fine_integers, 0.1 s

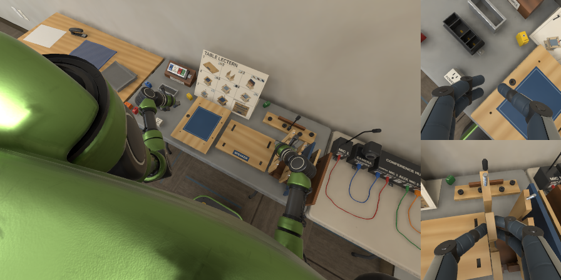R 563 -124 946, 66 -8 -74, -7 -100 5, 5, tips 0 -11 144, 12 11 146, -12 11 146. L 489 522 905, 30 20 -93, 66 -75 5, 21, tips 0 20 145, 12 -18 147, -12 -18 147. Base. Camera 84 31 1765, 36 20 -91, 50 -87 0
56308,-12419,94555,28660,-731,10968,498,0,-1127,14356,1151,1070,14587,-1151,1093,14624,48901,52152,90477,-28163,-10707,-5493,2093,0,1958,14530,1152,-1845,14659,-1151,-1845,14659,0,0,0

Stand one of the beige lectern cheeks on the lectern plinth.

56765,-5918,95188,28692,-635,10983,0,0,2024,12292,1152,-1735,12987,-1152,-1802,12925,48933,52174,90441,-28177,-10714,-5491,2108,0,1978,14499,1151,-1867,14618,-1151,-1867,14618,-4,2,-3
